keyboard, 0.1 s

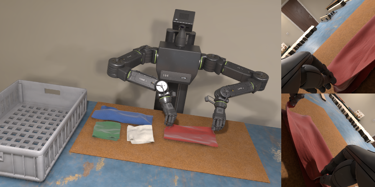R 239 763 1316, 3 100 -7, 46 -7 -88, 0, tips 12 32 105, 17 42 105, 2 38 105, -10 39 103, -23 40 91. L 469 759 1301, -4 99 -16, 23 17 96, 0, tips 11 -46 102, 19 -38 104, 2 -37 105, -10 -38 102, -23 -40 92. Base. Camera 807, 4 41 91, 99 -10 0

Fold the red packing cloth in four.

R> r2 s1 L> r1 s2
